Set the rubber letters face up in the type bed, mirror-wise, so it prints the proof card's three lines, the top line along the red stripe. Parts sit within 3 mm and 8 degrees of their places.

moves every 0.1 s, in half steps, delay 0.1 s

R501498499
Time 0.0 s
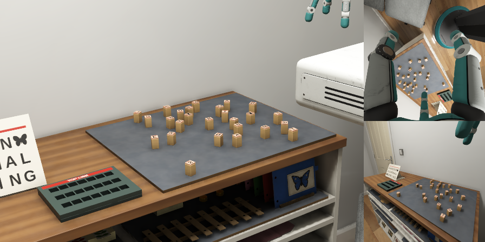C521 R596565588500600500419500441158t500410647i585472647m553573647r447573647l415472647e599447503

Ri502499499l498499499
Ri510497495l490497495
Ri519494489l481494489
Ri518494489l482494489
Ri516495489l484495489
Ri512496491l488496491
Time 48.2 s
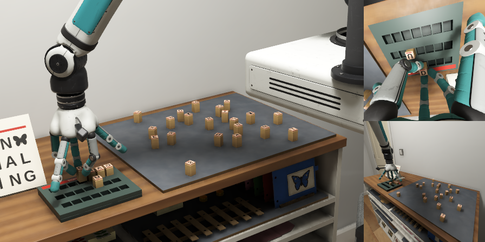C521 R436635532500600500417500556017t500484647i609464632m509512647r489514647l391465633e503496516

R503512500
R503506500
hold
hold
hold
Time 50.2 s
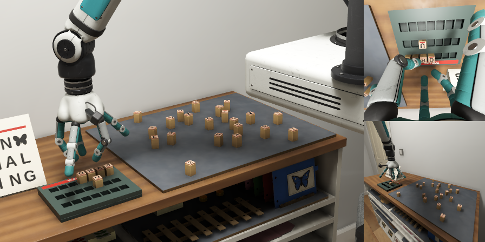C521 R441627539499600501408499538033t500475647i612463629m515520647r485520647l388463630e508489518

R534476542504424499500
R535478541504422499500
R536480543503424497500
R538482544503424497500
R539486543504422496500
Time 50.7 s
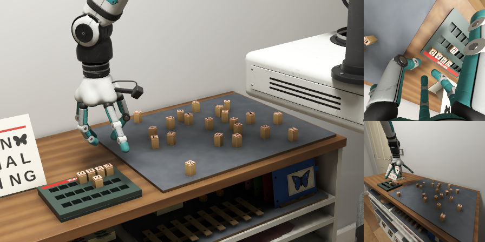C521 R450621552499600504407500464033t500475647i613464629m515520647r486520647l388463629e515481524

R538486541504422496500
R538490541504424496500
R541494544504424496500
R542496543504424496500
R541500541504424496500
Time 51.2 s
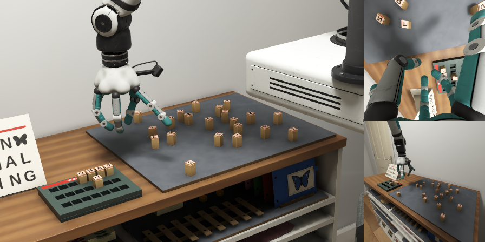C521 R460619563499600507454505411033t500475647i613464629m515520647r486520647l388463629e520478529

R541504541503424494500
R539510540503422494500
R541514538505424493500
R541518536505428493500
R537522534504436496500
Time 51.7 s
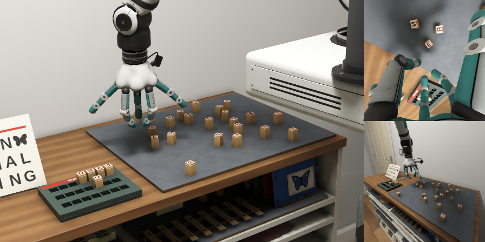C521 R470621575499600509523509403033t500475647i613464629m515520647r486520647l388463629e523478535

R535530533503452497500
R531534528503468497500
R519532518501484499500
R508526506501494499500
R503512500
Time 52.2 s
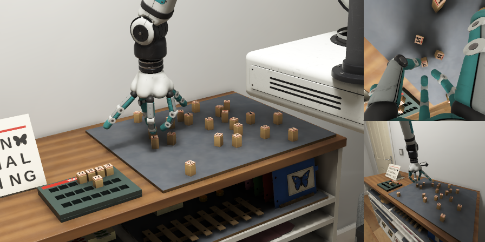C521 R476630582498599510553509416033t500475647i613464629m515520647r486520647l388463629e523483541

hold
R503498500
hold
R503500500t500502500m499498500r501498500
R501510501t500505500m497496500r503496500
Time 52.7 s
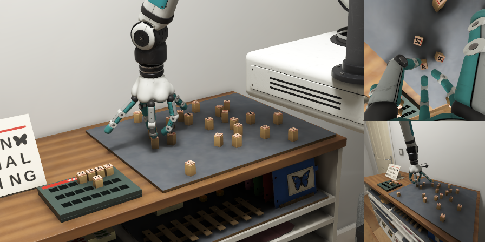C521 R476631582499599511553510416033t500476647i613464629m514519647r486520647l388463629e523484541

R501522501500500503500t500505500r503496500
R501528501t500505500m496496500r503496500
R504524499t500505500m496496500r503495500
R503512500t500505500m497495500r503495500
Rt500505500m497495500r503495500
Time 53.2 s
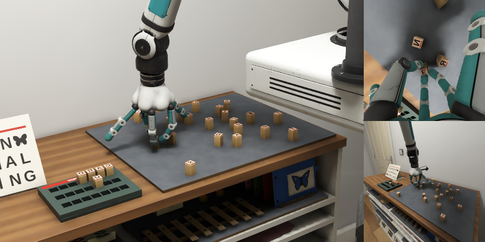C521 R476637582498599510553510416019t500483647i613464629m510514647r489515647l388463629e521487543

R503498500t500501499m499498499r501499499
Rt500501499i499500501r501499499l501500501
Ri498501502l502501502
Rm499500499r501498499
R503494500i498501502l502501502
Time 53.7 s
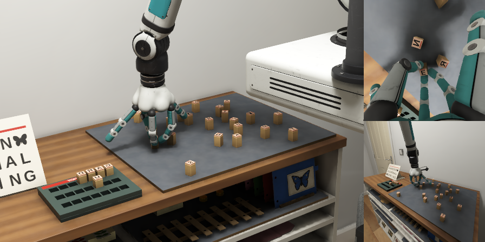C521 R476637582497599510553510416017t500483647i612464630m510513647r490514647l389464630e521488543

R503476500
R503458497
R500452494
R495454491500504500500
R481458477499518501500
